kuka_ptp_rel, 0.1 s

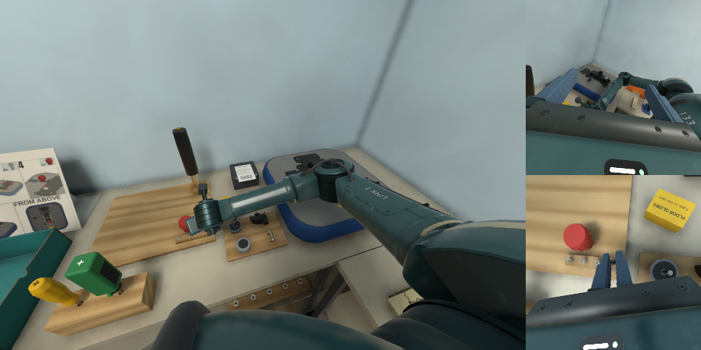R joints 71 15 -98 94 -146 69 80, 516 21 72, 58 12 -81, 22 -98 1, 10. L joints 43 54 7 116 -53 71 -11, 377 208 531, 25 -97 -7, -96 -25 15, 110. Torso joints 431. Base. Head -21 39. Camera 109 -30 570, 73 -28 -63, -35 -94 0

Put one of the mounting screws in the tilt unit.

R: PTP_REL {A1 1.27, A2 3.50, A3 1.07, A4 1.61, A5 1.96, A6 -0.22, A7 -1.85}
R: GRIP(0.4)
L: PTP_REL {A1 -0.17, A2 0.01, A3 0.21, A4 -0.05, A5 0.10, A6 0.09, A7 -0.09}
